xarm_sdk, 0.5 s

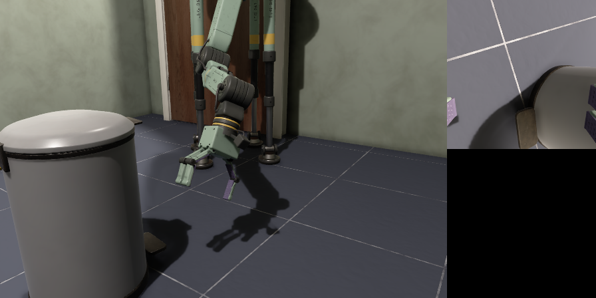R 814 -190 189, 39 -36 -85, 38 -78 50, 120. Camera 1551 -246 519, -95 13 -29, 14 99 -2
arm.set_servo_cartesian([814.1, -190.2, 188.6, 149.3, -9.5, 31.7])
arm.set_gripper_position(850)

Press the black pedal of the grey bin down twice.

finish()
